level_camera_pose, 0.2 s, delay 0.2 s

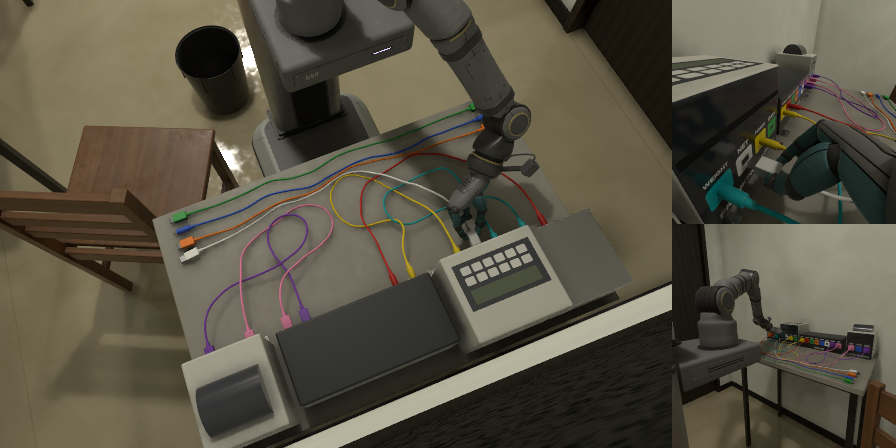R 208 919 319, 24 76 -60, -93 1 -37, 5, tips 13 27 105, 13 51 105, 6 38 52. Base. Camera 974, -5 94 35, 100 5 0
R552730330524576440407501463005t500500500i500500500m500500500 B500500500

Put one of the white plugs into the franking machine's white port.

R553730327524576440407501464000t501514496i502486495m500500501
